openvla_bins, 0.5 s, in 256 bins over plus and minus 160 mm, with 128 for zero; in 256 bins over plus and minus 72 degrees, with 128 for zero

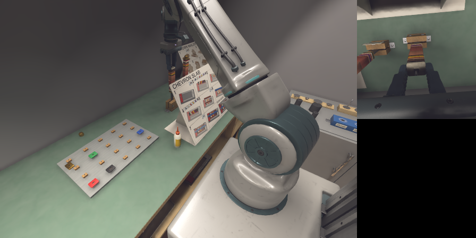R -36 -273 828, -1 78 63, -60 50 -62, 30. Base. Camera 562, 1 -78 -62

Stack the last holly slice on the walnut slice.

128 131 131 128 128 128 47 128 128 128
